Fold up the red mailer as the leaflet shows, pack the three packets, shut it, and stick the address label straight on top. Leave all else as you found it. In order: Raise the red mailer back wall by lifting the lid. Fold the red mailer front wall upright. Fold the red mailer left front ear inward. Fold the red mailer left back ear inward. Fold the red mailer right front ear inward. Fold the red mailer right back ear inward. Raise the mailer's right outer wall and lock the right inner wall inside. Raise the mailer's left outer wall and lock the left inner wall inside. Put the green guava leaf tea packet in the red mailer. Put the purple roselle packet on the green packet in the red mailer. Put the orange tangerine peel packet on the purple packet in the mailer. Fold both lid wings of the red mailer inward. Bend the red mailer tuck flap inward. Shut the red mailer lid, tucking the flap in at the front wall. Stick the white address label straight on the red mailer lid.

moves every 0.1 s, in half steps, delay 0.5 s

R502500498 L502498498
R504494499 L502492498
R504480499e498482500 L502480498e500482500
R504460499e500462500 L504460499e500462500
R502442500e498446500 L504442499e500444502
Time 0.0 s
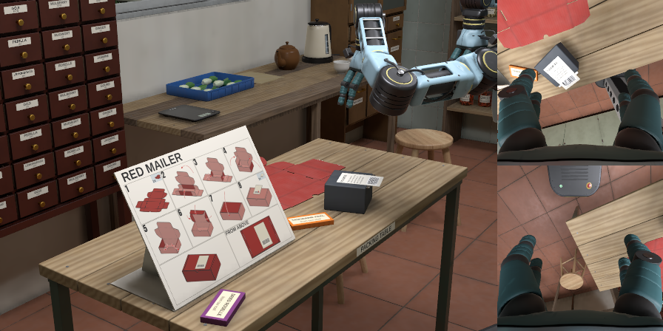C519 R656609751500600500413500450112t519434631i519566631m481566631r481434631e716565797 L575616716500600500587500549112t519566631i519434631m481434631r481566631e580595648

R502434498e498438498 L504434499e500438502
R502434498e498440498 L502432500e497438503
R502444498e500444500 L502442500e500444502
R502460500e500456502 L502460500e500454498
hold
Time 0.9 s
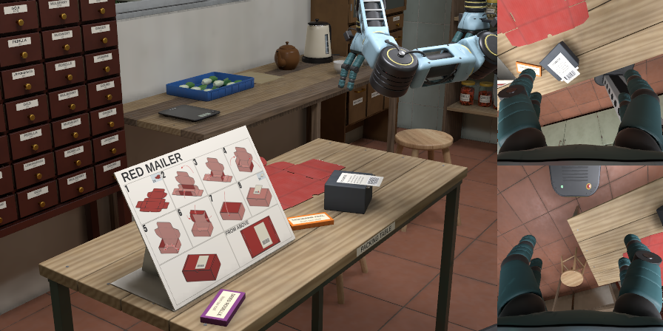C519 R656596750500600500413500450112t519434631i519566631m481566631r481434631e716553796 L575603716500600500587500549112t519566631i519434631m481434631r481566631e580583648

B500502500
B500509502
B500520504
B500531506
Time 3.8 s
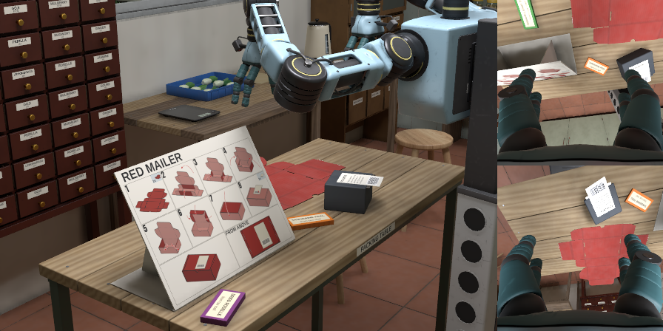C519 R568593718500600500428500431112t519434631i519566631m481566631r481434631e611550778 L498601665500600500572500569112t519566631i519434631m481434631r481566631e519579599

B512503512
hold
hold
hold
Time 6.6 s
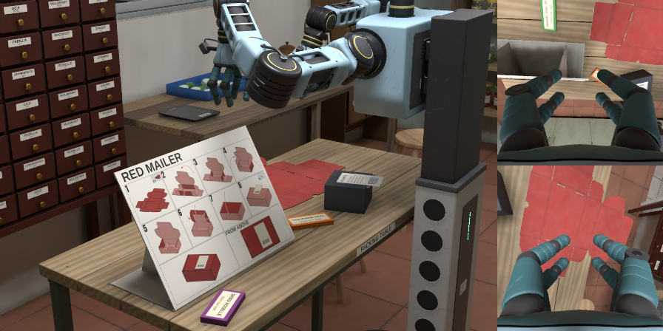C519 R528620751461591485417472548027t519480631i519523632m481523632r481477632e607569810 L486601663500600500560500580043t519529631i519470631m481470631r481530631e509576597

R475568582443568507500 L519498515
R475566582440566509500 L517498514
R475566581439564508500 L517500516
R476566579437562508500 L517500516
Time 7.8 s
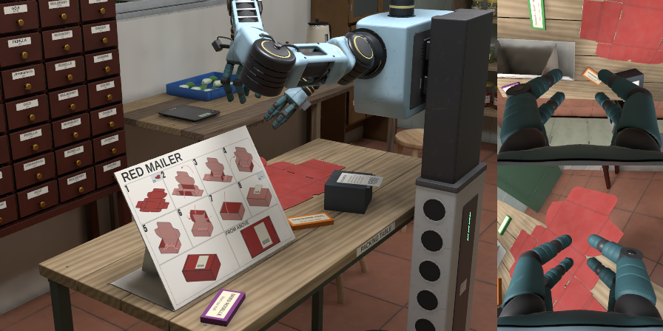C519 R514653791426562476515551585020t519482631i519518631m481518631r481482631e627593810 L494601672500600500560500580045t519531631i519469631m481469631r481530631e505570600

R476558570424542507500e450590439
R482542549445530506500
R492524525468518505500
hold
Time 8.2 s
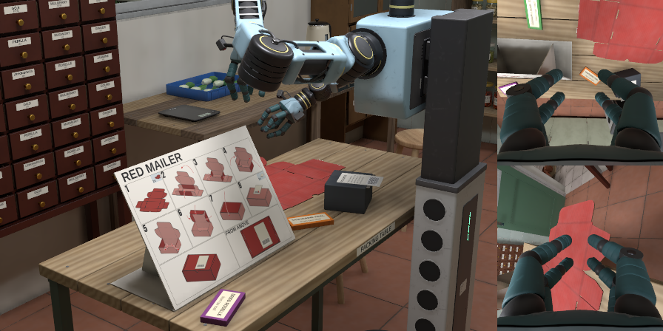C519 R510662802418552475531576557020t519482631i519518631m481518631r481482631e625604807 L496601674500600500560500580045t519531631i519469631m481469631r481530631e505568601

hold
L502498498
hold
hold
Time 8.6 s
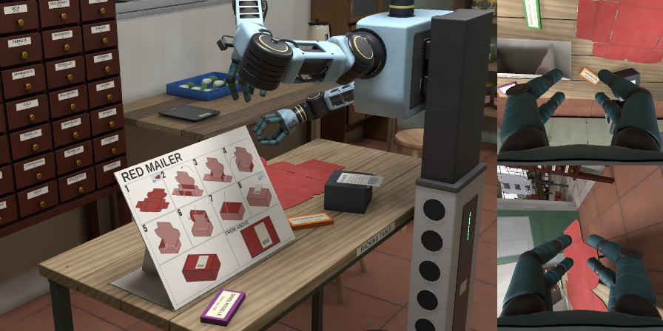C519 R506671814411540476537592514020t519482631i519518631m481518631r481482631e619618799 L496601674500600500560500580045t519531631i519469631m481469631r481530631e504568601

hold
R500496498 L502498498
hold
R502496498
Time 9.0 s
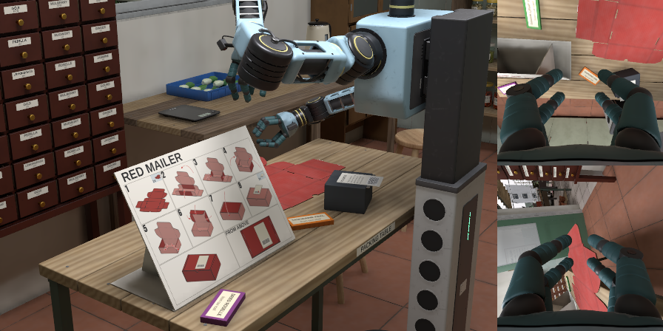C519 R506673815410537477536593508020t519482631i519518631m481518631r481482631e618620797 L496601674500600500560500580045t519531631i519469631m481469631r481530631e504568601

hold
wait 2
L504500499
L508502502503496497500
L512508509509490490500
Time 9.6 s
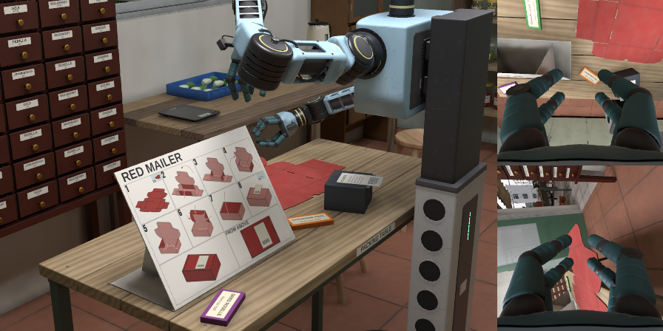C519 R506672814410537477536593508020t519482631i519518631m481518631r481482631e618619797 L496601674500600500560500580045t519531631i519469631m481469631r481530631e504568601

L520516519515482481500
L528524529519472470500
L538528540526462457500
L546530552531450446500
L551524563536438432500
L552516578539426419500
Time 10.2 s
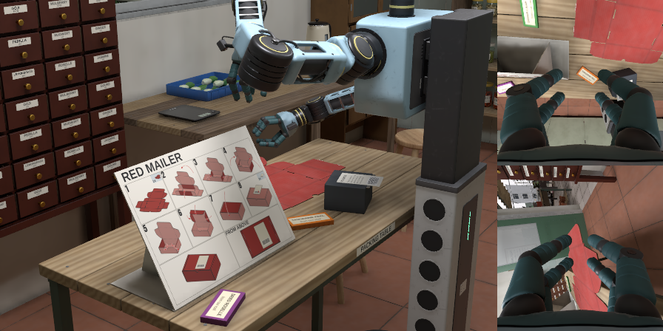C519 R506672814410537477536593508020t519482631i519518631m481518631r481482631e618619797 L498602675504600504556495583045t519531631i519469631m481469631r481531631e505569601

Re498500500 L547502589538414404500e523560481
L535490598536404387500e527570482
L517476606532396368500e528582486
L491468609529390349500e530588493
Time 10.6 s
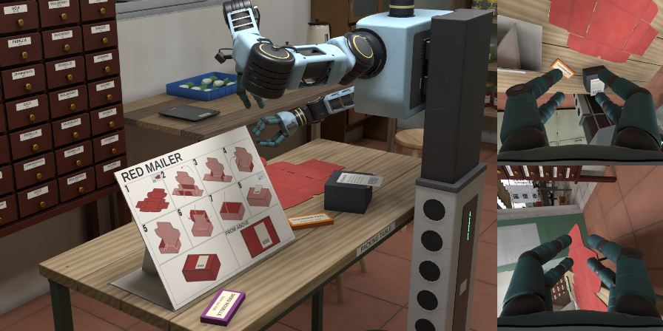C519 R506672814410537477536593508020t519482631i519518631m481518631r481482631e618619797 L504606682524595519535473590045t519531631i519469631m481469631r481531631e506572599

L459472606521388328500e533596497
L428488598513388310500e536600504
L403522591505394292500e538608515
L393574580496400275500e537610525
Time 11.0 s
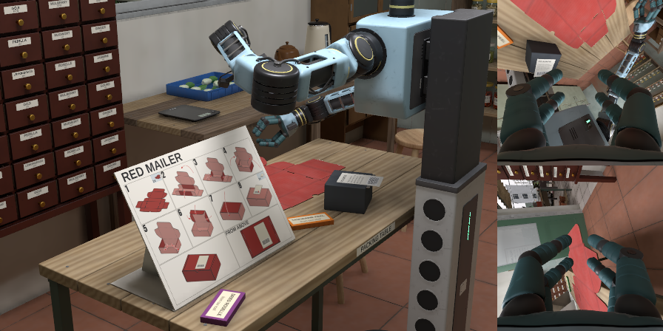C519 R506672814410537477536593508020t519482631i519518631m481518631r481482631e618619797 L511606697551567554472453584045t519531631i519469631m481469631r481531631e509580596

L407634575489410263500
L448688574480422257500
L500498498500500500500
hold
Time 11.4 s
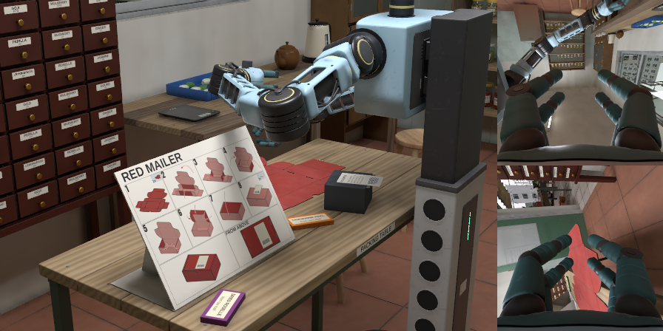C519 R506672814410537477536593508020t519482631i519518631m481518631r481482631e618619797 L505601715542511590409510541045t519531631i519469631m481469631r481531631e514594596

hold
hold
hold
L500498500500500500500
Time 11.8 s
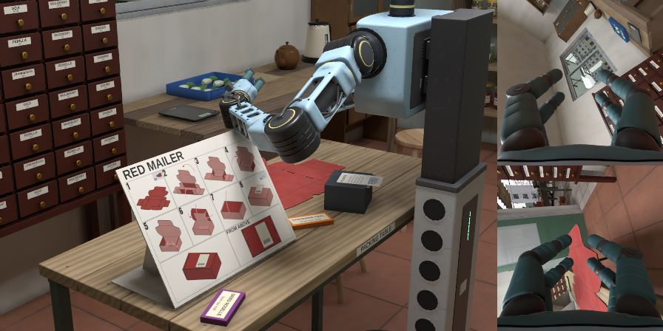C519 R506672815410537477536593508020t519482631i519518631m481518631r481482631e618619797 L494607723512492599430570515045t519531631i519469631m481469631r481531631e518606598

L500492500
L498486500
L498480500
hold
L504488499
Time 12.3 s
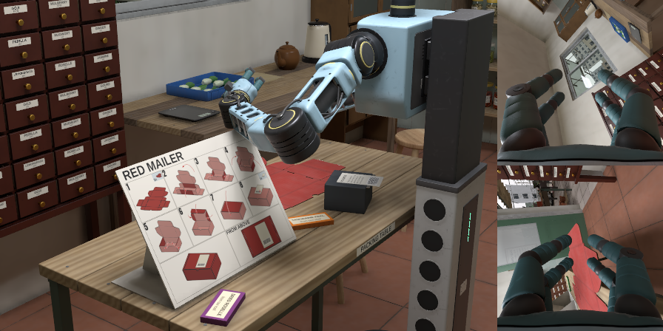C519 R506672814410537477536593508020t519482631i519518631m481518631r481482631e618619797 L494606723512491599431571515045t519531631i519469631m481469631r481531631e517606598

hold
hold
L507470504
L511444513
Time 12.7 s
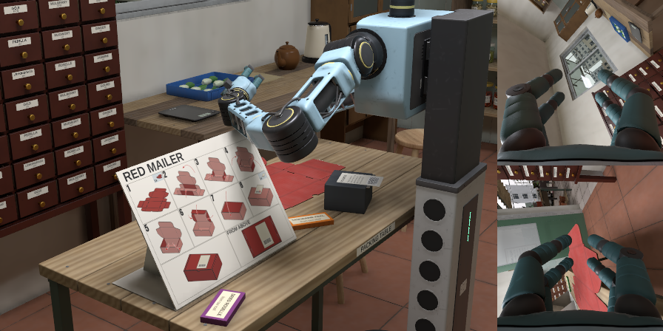C519 R506672814410537477536593508020t519482631i519518631m481518631r481482631e618620797 L493604723512491599431571515045t519531631i519469631m481469631r481531631e517605598

L519430525498500502500
L529438535496500501500
L537454545492500500500
L543466553491500502500
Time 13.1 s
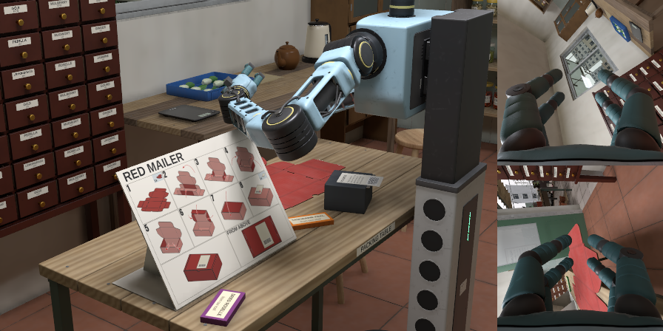C519 R506672814410537477536593508020t519482631i519518631m481518631r481482631e618619797 L494603723512491599431571515045t519531631i519469631m481469631r481531631e517604598

L545474555489500502500
L542480551491500502500
L537482543491500502500
L534484541492500500500
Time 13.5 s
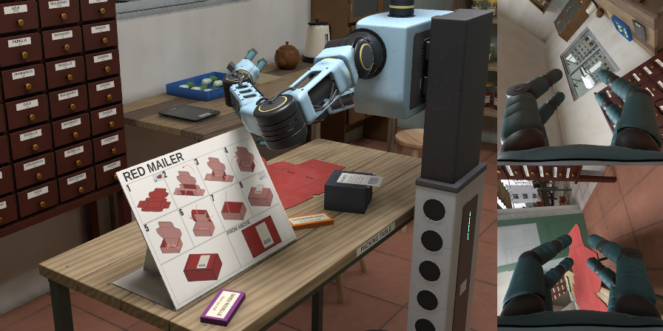C519 R506672814410537477536593508020t519482631i519518631m481518631r481482631e618619797 L496594727512493599431571514045t519531631i519469631m481469631r481531631e512599599

L528488531494500501500
L516492518496500501500
hold
hold
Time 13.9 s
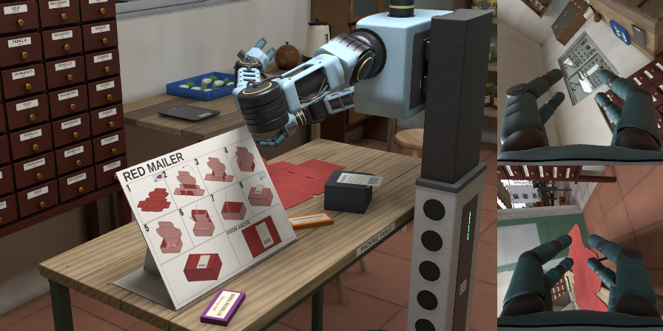C519 R506672814410537477536593508020t519482631i519518631m481518631r481482631e618619797 L504589737512498599430571510045t519531631i519469631m481469631r481531631e502591606

L502500498
hold
hold
hold
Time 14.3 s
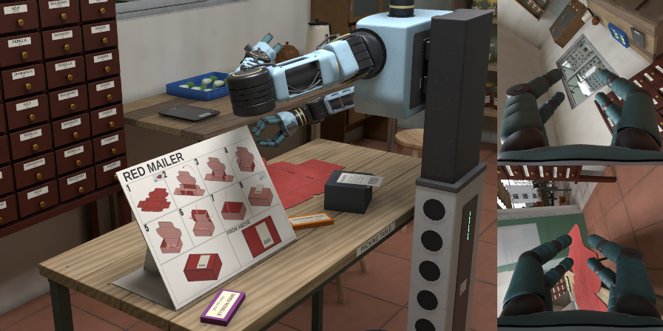C519 R506672814410537477536593508020t519482631i519518631m481518631r481482631e618619797 L507588741512501599430571508045t519531631i519469631m481469631r481531631e497585610

L502498502499500496500
L502500509498496481500
L503508521495492458500
L506522536491486432500
L509548549482480408500
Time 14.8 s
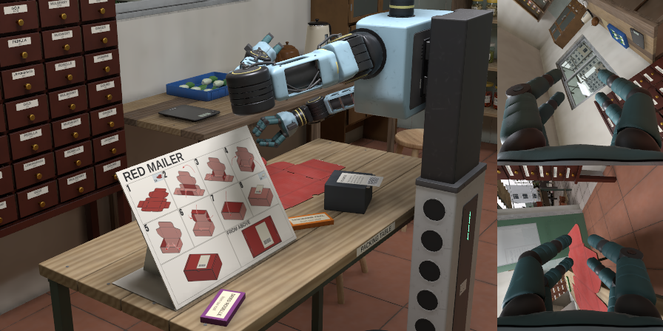C519 R506672814410537477536593508020t519482631i519518631m481518631r481482631e618619797 L507588741512501599430571508045t519531631i519469631m481469631r481531631e497585610

L516584555466472390500
L526630547447464381500e457486589
L541676526424456384500e458470603
L552714489403450396500e463460608
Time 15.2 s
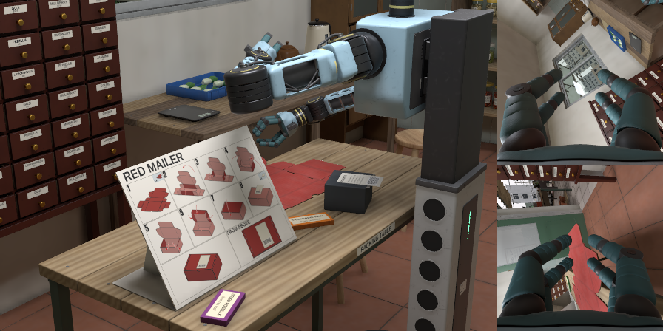C519 R506672814410537477536593508020t519482631i519518631m481518631r481482631e618619797 L507589743510501599440580505045t519531631i519469631m481469631r481531631e496584612

L555732441386444414500e469448610
Re496502499 L548726390376442434500e478440604
L535698350374442457500e486434595
L519654330383446475500e495434585
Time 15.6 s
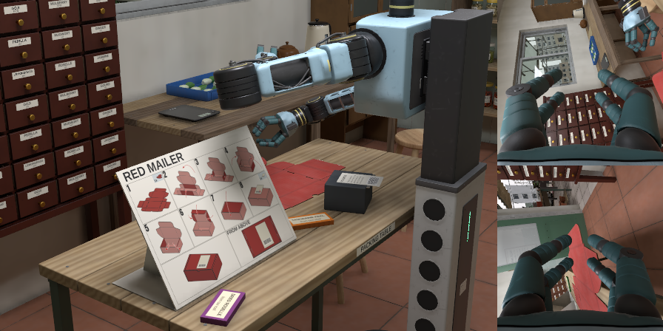C519 R506672814410537477536593508020t519482631i519518631m481518631r481482631e618619797 L510607753499523597505597477045t519531631i519469631m481469631r481531631e489584626

L505608335398452489500e500442572
L499566362420464498500e505452561
L497534407446476502500
L499514451
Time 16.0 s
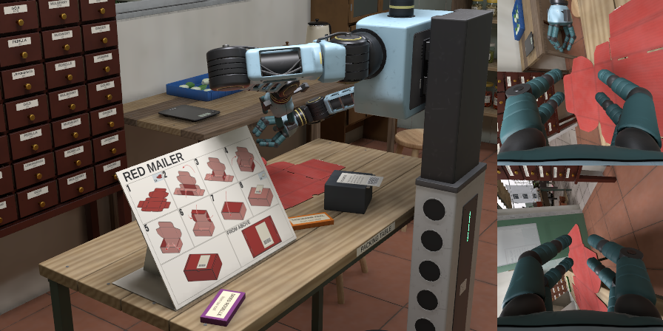C519 R506672815410537477536593508020t519482631i519518631m481518631r481482631e618619797 L517640743494572569550562440045t519531631i519469631m481469631r481531631e485579639

hold
hold
hold
L505502497
